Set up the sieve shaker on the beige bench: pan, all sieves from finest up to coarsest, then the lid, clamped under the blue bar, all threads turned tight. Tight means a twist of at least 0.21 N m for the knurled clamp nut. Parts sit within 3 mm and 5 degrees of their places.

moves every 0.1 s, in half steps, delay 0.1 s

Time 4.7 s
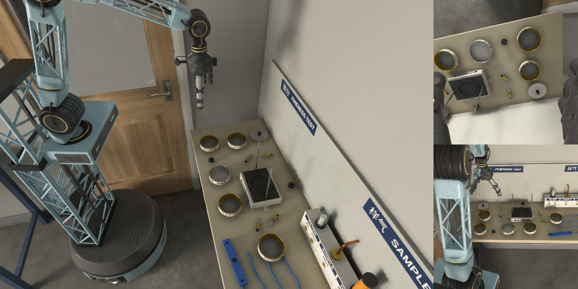C546 R482663490500600500505500600152t500408676i530590678m500590678r470590678e376553467

hold
B504500498
B514500492
B527500484
B540499476
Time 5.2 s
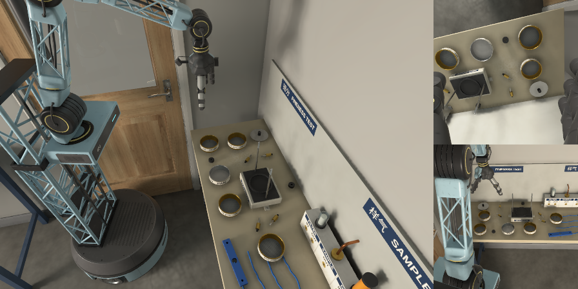C546 R488662486501600500507500600152t500408676i530590678m500590678r470590678e381553466

R504502498 B551499470
R502500497 B559498466
B564498464
B565498463
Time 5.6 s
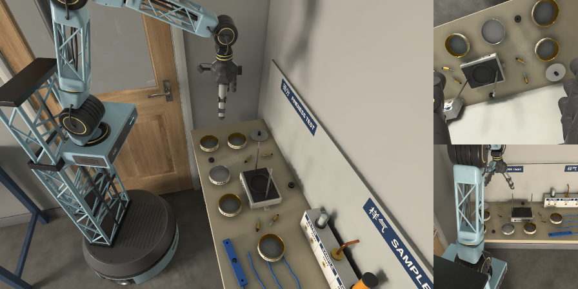C546 R513663468500600500517500599152t500408676i530590678m500590678r470590678e405553458

B563498465
B557498467
B549499472
B538499479
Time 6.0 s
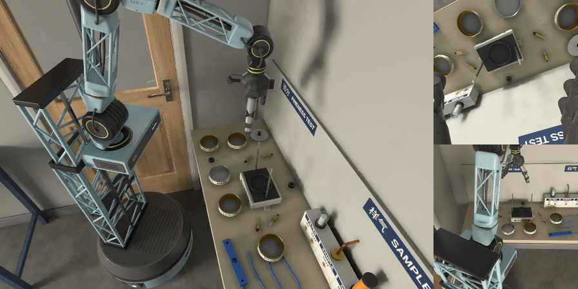C546 R534663449500600500525500597152t500408676i530590678m500590678r470590678e423553450

B524499486
R496498502 B510500493
hold
hold
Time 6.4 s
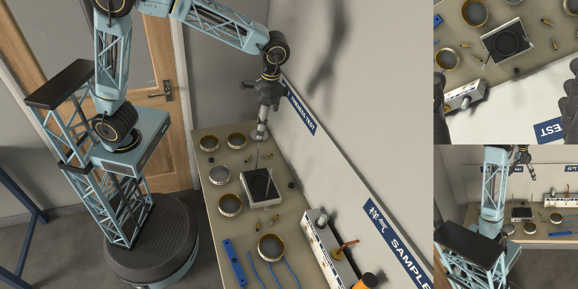C546 R541663441500600500528500596152t500408676i530590678m500590678r470590678e433553445

hold
hold
hold
hold
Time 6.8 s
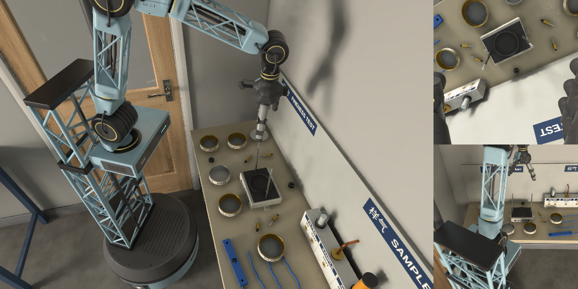C546 R541663442500600500528500596152t500408676i530590678m500590678r470590678e433553445

hold
R489518504500502500500t500501500i500499500m500499500r500499500
R474540510500504500500t500505500i500495500m500495500r500495500
R460564515500508500500t500508500i500492500m500492500r500492500
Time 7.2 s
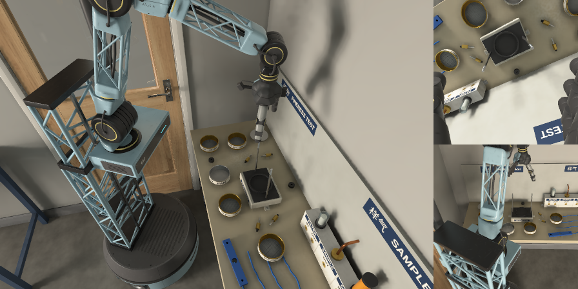C546 R539667442500600500530500596152t500409676i530588678m500588678r470588678e432552446

R452580518500512500500t500510500i500490500m500490500r500490500
R445592521500516500500t500510499i500490499m500490499r500490499
R441598523500518500500t500509499i500489499m500489499r500489499
R441600523500518500500t500507500i500496500m500496500r500496500
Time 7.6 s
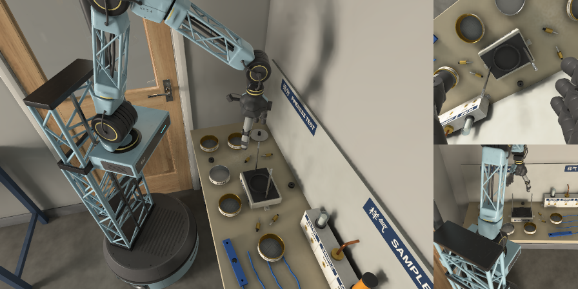C546 R530683446500600500538500592134t500420676i530577678m500577678r470577678e431552446

R441600523500518500500t500506500i500496500m500496500r500496500
R444600522500520500500t500498501
R444598522500520500500t500506502i500492501m500492501r500492501
R444600522500520500500t500498499i500498500m500498500r500498500
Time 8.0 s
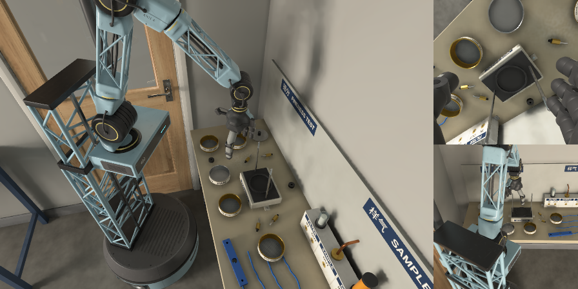C546 R518704450500600500551500586125t500424677i530572678m500572678r470572678e435553447

R445602521500520500500t500503499
R447602519500518500500t500506500i500498500m500498500r500498500
R448602520500518500500t500516501i500493501m500493501r500493501
R452602518500516500500t500500499i500501500m500501500r500501500
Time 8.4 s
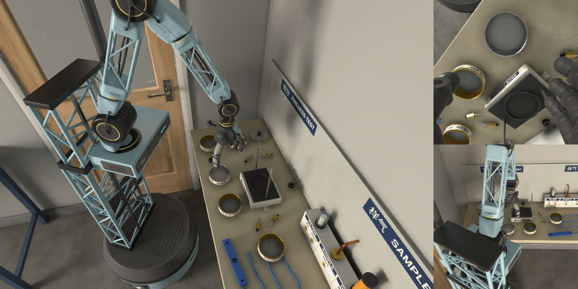C546 R506726455500600500563500578117t500428677i530569678m500569678r470569678e445557448

R458602515500514500500t500497499
R469590511501510498500
R479574507501508498500
R492542504
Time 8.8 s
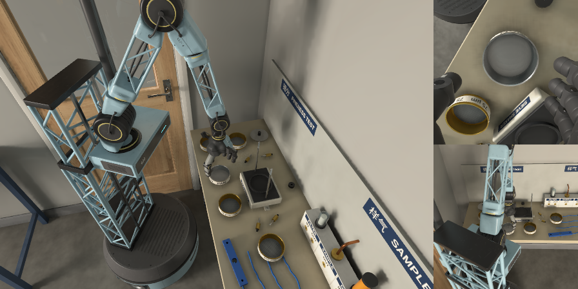C546 R498747458500600500570500571118t500428676i530570678m500570678r470570678e465568452

R497514500
hold
R498498499
R502502501t500502500i500499500m500499500r500499500
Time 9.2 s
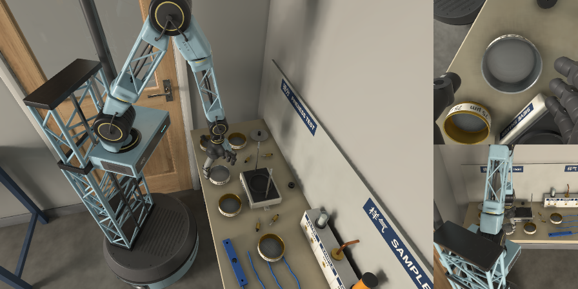C546 R498749458500600500571500571119t500428676i530570678m500570678r470570678e467569452

R503516505t500504500
R507534508t500507500i500498500m500498500r500498500
R508552506t500499500i500501500m500501500r500501500
R506560505t500503500i500498500m500498500r500498500
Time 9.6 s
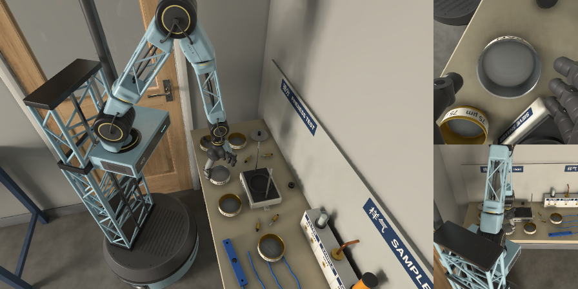C546 R499754459500600500571500571114t500432676i530569678m500569678r470569678e471571453

R503556502t500506500i500496500m500496500r500496500
R502546501t500509501i500495501m500495501r500495501
R500526500t500497500i500501500m500501500r500501500
Ri500502500m500502500r500502500
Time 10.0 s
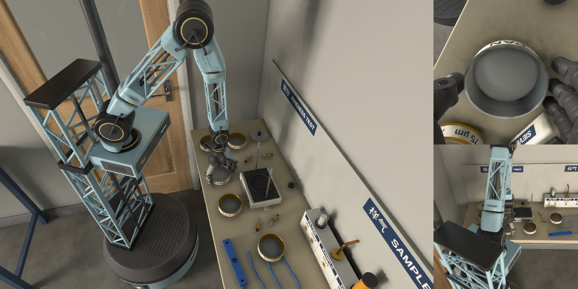C546 R499765459500600500571500571105t500437676i530566679m500566679r470566679e482581456

R498500499t500493499
hold
Rt500502500i500499500m500499500r500499500
Rt500506500i500496500m500496500r500496500
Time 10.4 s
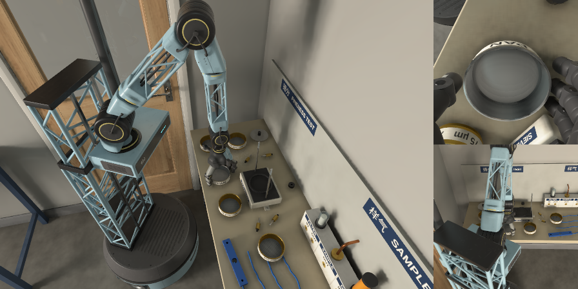C546 R499766459500600500571500571114t500430676i530568678m500568678r470568678e483582456

Rt500510500i500492500m500492500r500492500
Rt500511500i500490500m500490500r500490500
Ri500489500m500489500r500489500
Rt500494500i500489500m500502500r500489500
Ri500489500r500489500
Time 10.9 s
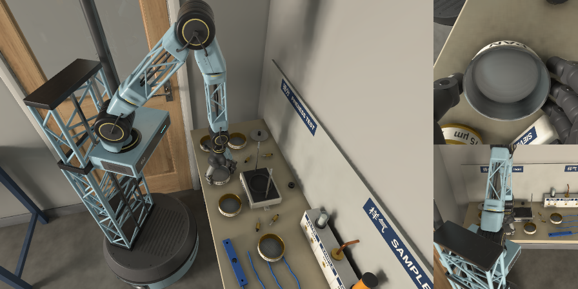C546 R499765459500600500571500571100t500438676i530558678m500562678r470558678e483582457

Ri500501500r500488500
Rt500507500i500501500m500497500r500500499
Rt500519500i500496499m500491500r500499499
Rt500530499i500489499m500486500r500495499
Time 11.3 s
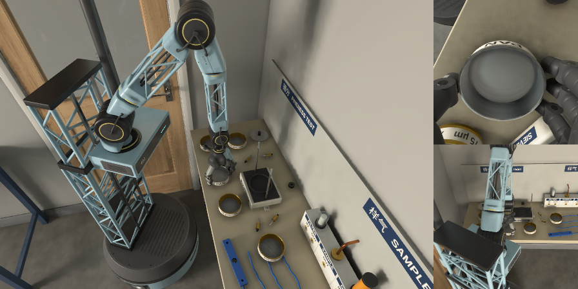C546 R499765459500600500571500571105t500434676i530554678m500562678r470549678e483582457

Rt500527498i500487499m500487500r500489499
R500494500t500528498i500483499m500483500r500484499
R500474500
R500448500
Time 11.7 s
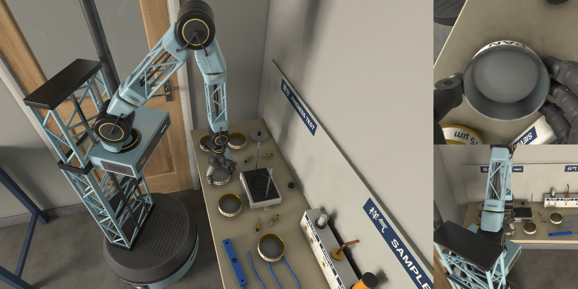C546 R499765459500600500571500571098t500439676i530554678m500560678r470551678e483582456

R500422500
R504404498
R510394497
R514390496
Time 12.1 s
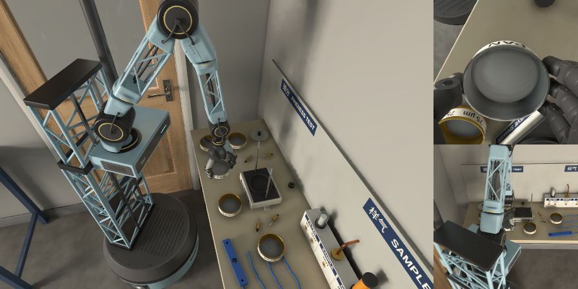C546 R500751459500600500571500571098t500439676i530553678m500560678r470550678e469570453

R518390494e397444492
R525392491e403452497
R531394489
R540396485
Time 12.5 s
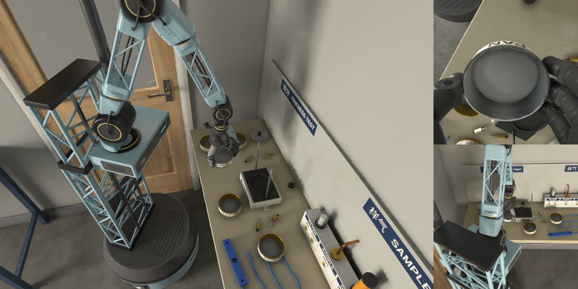C546 R503728458501600500571499571098t500439676i530553678m500560678r470550678e447558451

R549402480
R559408477499500502500
R571420472
R582432468
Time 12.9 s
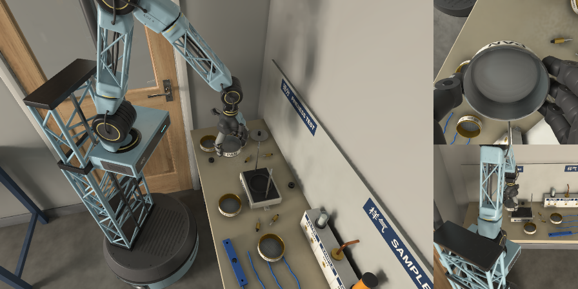C546 R515705454500600500570500571098t500439676i530553678m500560678r470550678e434553450

R593450464
R597468462
R597486462
R590498464
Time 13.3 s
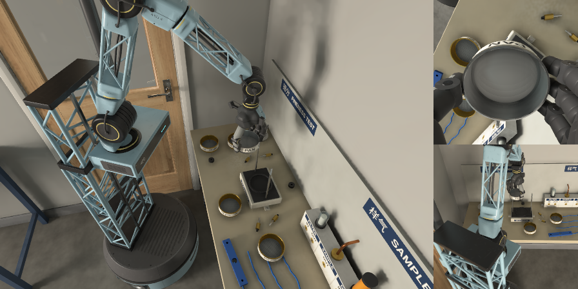C546 R531695447500600500571500571098t500439676i530553678m500560678r470550678e441555447

R572508470
R552510480
R526506490
hold
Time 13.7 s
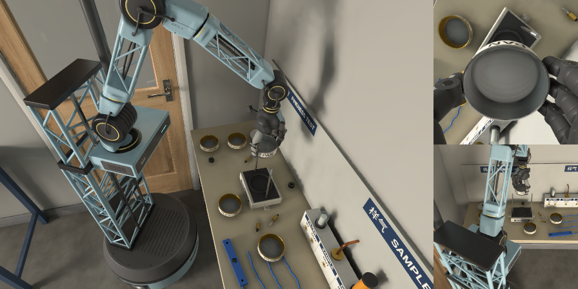C546 R547696441499600500571501571098t500439676i530553678m500560678r470550678e453561444

hold
hold
R500518500
R501540498
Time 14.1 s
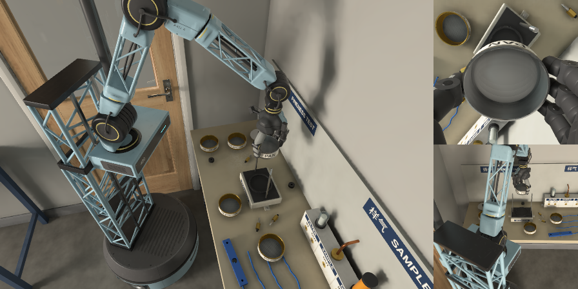C546 R548696441500600500571500571098t500439676i530553678m500560678r470550678e453561444

R501564498500502500500
R501578498
R500590500
R500598500
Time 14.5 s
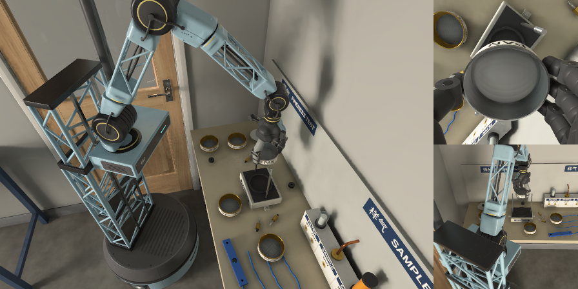C546 R548709441500600500571500570098t500439676i530553678m500560678r470550678e460565443

R497602500
R498602499
R498598499
R498594499
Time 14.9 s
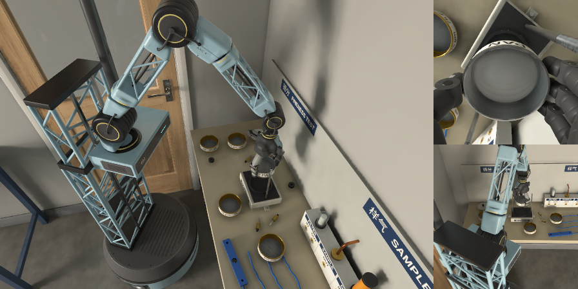C546 R548730441499600500571501570098t500439676i530553678m500560678r470550678e473574441

R497584500
R499568502
R500538500
hold
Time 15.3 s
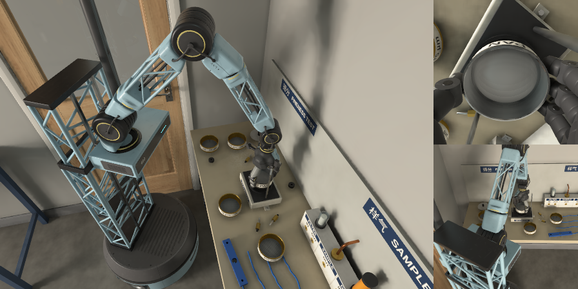C546 R548749441499600500571500570098t500439676i530553678m500560678r470550678e485584440

hold
hold
R500502500
R498506499
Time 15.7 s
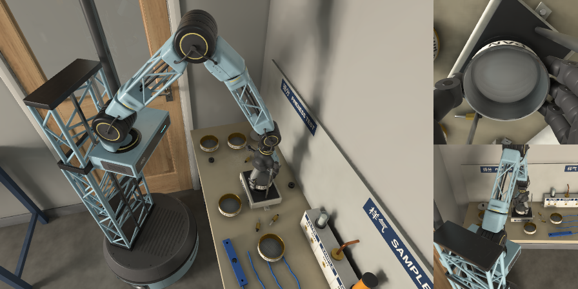C546 R548750441500600500571500570098t500439676i530553678m500560678r470550678e485584440

R498510499
R498512499
R500512500
R500510500
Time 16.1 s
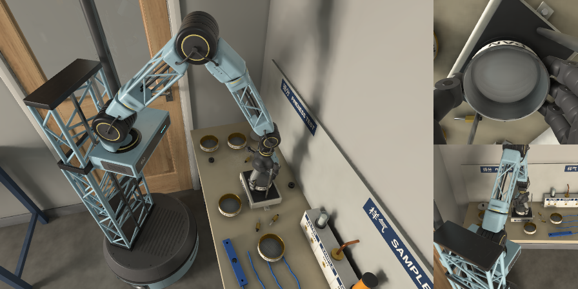C546 R548752441500600500571500570098t500439676i530553678m500560678r470550678e486585440

R500508500
R500506500
hold
hold
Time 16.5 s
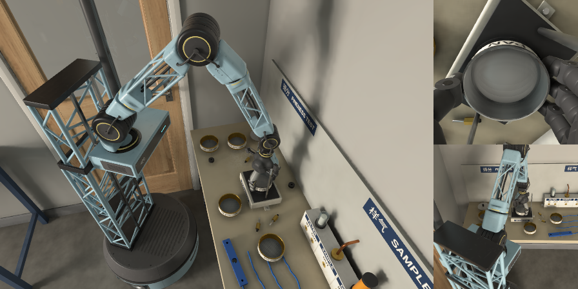C546 R548753441500600500571500570098t500439676i530553678m500560678r470550678e486586440

Rt500521498i500490500m500484499r500491499
Rt500514501i500498501m500491501r500498501
Rt500497504i500524502m500506503r500529501
Rt500478503i500549493m500516503r500555492
Rt500469499i500558485m500528499r500565482
R500502500t500475498i500542483r500548478
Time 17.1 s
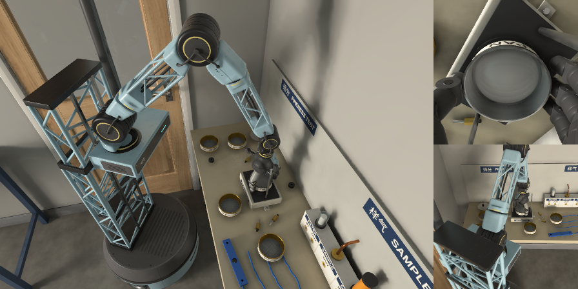C546 R548753440500600500571500570109t500435679i530574680m500566681r470575680e487586440

Rt500485497i500523487m500515497r500523485
Ri500514490r500509493
Ri500510493
R500494500t500500499i500507495m500498500r500507494
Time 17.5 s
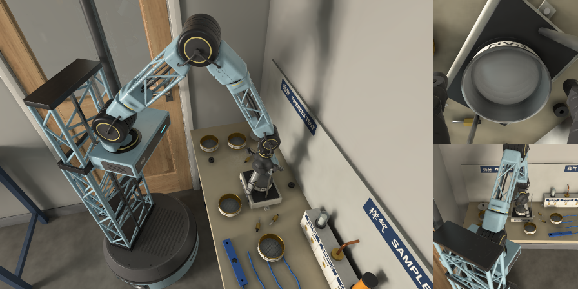C546 R548754441500600500571500570152t500409677i530621660m500590678r470619662e487587440

R500474500t500504499m500495500
R500448500t500508500m500491500
R500420500t500510500m500490500
R500402500t500510500m500490500e441446510
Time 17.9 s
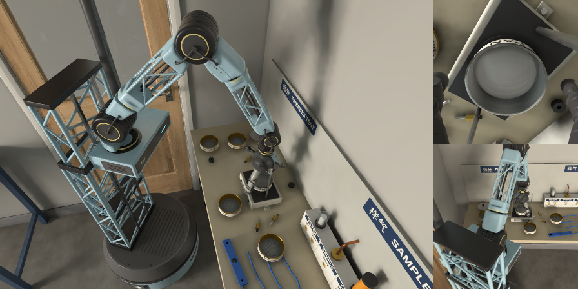C546 R548746440500600500571500570145t500414676i530624657m500583679r470624657e481581440

R500392500t500509499m500490499e436444510
R500388500500498500500t500507499m500489499e434448509
R503388500500488500500t500506499m500489499
R509390502498476499500t500506500m500489500
